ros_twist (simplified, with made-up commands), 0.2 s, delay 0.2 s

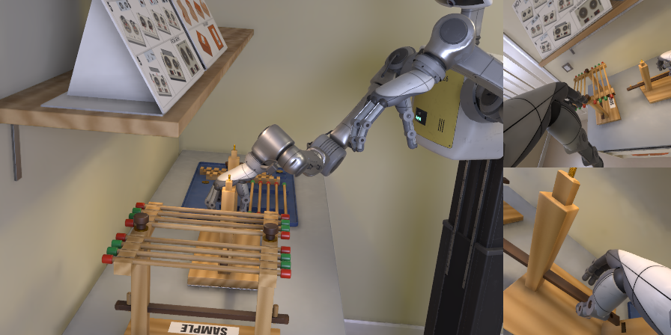R 712 24 143, 0 0 -100, 96 -28 0, 44, tips 14 21 135, 25 81 135, 7 81 136, -11 43 71. L 519 431 461, 0 0 -100, -100 0 0, 104, tips 9 10 133, 25 -112 135, 6 -113 135, -11 -113 131. Base. Camera 1093 1421 755, -28 -91 -31, -96 28 6

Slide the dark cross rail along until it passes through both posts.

right_twist: {linear: {x: -0.001, y: -0.001, z: -0.037}, angular: {x: 0.02, y: -0.01, z: 0.00}}
right_gripper: {position: 0.044}
right_thumb: {thumb_x: 0.000, thumb_y: 0.000, thumb_z: 0.000}
right_index: {index_x: 0.000, index_y: 0.000, index_z: 0.000}
right_middle: {middle_x: 0.000, middle_y: 0.000, middle_z: 0.000}
right_ring: {ring_x: 0.000, ring_y: 0.000, ring_z: 0.000}
left_twist: {linear: {x: 0.000, y: 0.000, z: 0.000}, angular: {x: 0.00, y: 0.00, z: 0.00}}
left_gripper: {position: 0.104}
left_thumb: {thumb_x: 0.000, thumb_y: 0.000, thumb_z: 0.000}
left_index: {index_x: 0.000, index_y: 0.000, index_z: 0.000}
left_middle: {middle_x: 0.000, middle_y: 0.000, middle_z: 0.000}
left_ring: {ring_x: 0.000, ring_y: 0.000, ring_z: 0.000}
cmd_vel: {linear: {x: 0.000, y: 0.000}, angular: {z: 0.00}}
